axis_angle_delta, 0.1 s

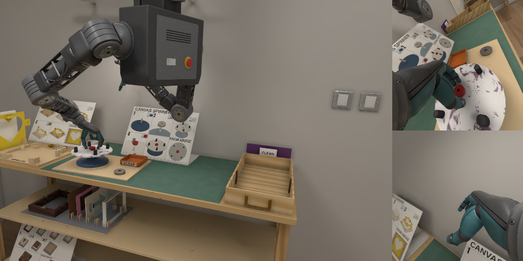R 515 -249 388, 52 5 -85, 50 -83 25, 48, tips 15 3 124, 15 90 125, 6 44 74, -10 40 66. L 441 21 96, 1 -1 -100, 69 73 0, 43, tips 15 -18 124, 24 -76 125, 6 -76 125, -10 -41 66. Base. Camera -767 862 533, 55 -81 -23, -82 -57 5

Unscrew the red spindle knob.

right position: 0.0 0.0 0.0; rotation: 0.70 0.21 0.68 0.1; thumb: 0.0 0.0 0.1; index: 0.1 0.0 0.0; middle: 0.0 0.0 0.0; ring: 0.0 0.0 0.0
left position: 0.0 -0.1 0.0; rotation: 0.02 0.01 -1.00 28.0; gripper: 4.3; thumb: 0.0 0.0 0.0; index: 0.0 -0.1 0.0; middle: 0.0 0.0 0.0; ring: 0.0 0.0 0.0
base: 0.0 0.0 0.0
